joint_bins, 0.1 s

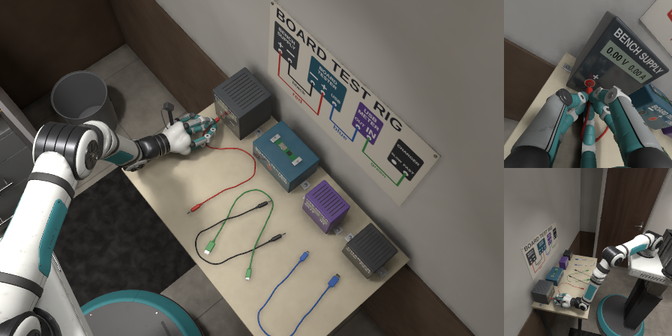R joints -49 88 75 54 -61 93, 638 389 36, 95 2 -31, -7 -95 -29, 4, tips 0 -12 146, 14 -4 146, 8 9 146, -2 6 143, -9 -3 146. Torso joints 842. Base. Camera 384 -273 1369, 20 33 -92, 85 -52 -1

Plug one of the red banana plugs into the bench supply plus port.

127 127 130 128 127 129 0 128 128 129 130 127 129 129 129 130 127 129 129 127 127 129 128 128 128 128
